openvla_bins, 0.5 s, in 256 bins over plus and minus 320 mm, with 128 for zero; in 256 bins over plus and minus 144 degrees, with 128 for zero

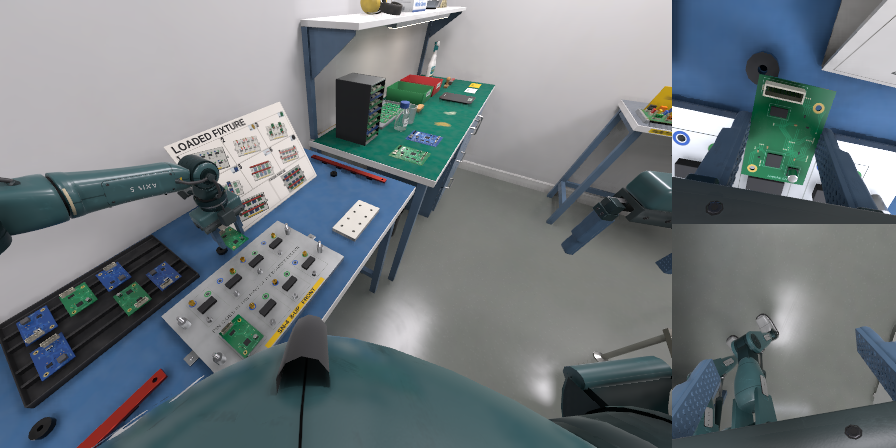R 420 44 331, 1 70 71, 96 21 -21, 110. L -292 36 624, 0 70 71, 56 -59 58, 51. Base. Camera 537, 0 -70 -72

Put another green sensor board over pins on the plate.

128 128 128 128 128 128 255 170 129 136 128 128 128 96 128 128 128
